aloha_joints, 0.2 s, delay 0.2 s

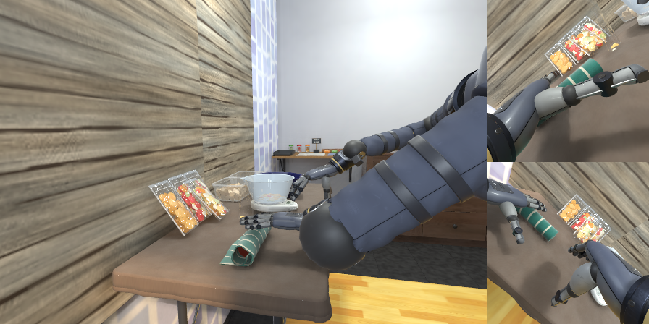R joints 25 77 -46 121 45 -32 32, 491 -287 85, 22 10 -97, 89 40 24, 96, tips 15 -12 123, 21 105 124, 4 106 125, -12 107 122, -27 101 104. L joints 51 9 -93 92 -14 -84 95, 543 -63 10, 47 0 -88, -88 0 -47, 96, tips 122 -1 34, 26 -144 97, 4 -153 102, -18 -145 98, -40 -121 88. Torso joints 607. Camera 256 674 337, 45 -89 -12, -90 -44 -3
[0.899, 0.158, -1.628, 1.611, -0.248, -1.469, 1.657, 1.00, 0.122, -0.001, 0.034, 0.026, -0.144, 0.097, 0.004, -0.153, 0.102, -0.018, -0.145, 0.098, -0.040, -0.121, 0.088, 0.443, 1.350, -0.807, 2.109, 0.786, -0.551, 0.553, 1.00, 0.015, -0.012, 0.123, 0.021, 0.105, 0.124, 0.004, 0.106, 0.125, -0.012, 0.107, 0.122, -0.027, 0.101, 0.104, 0.607]

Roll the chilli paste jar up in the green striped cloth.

[0.861, 0.140, -1.652, 1.544, -0.286, -1.434, 1.696, 1.00, 0.122, 0.000, 0.033, 0.027, -0.144, 0.097, 0.004, -0.154, 0.101, -0.018, -0.145, 0.098, -0.040, -0.122, 0.086, 0.443, 1.346, -0.808, 2.105, 0.784, -0.550, 0.552, 1.00, 0.015, -0.013, 0.123, 0.021, 0.106, 0.124, 0.004, 0.106, 0.125, -0.012, 0.107, 0.122, -0.028, 0.104, 0.102, 0.608]
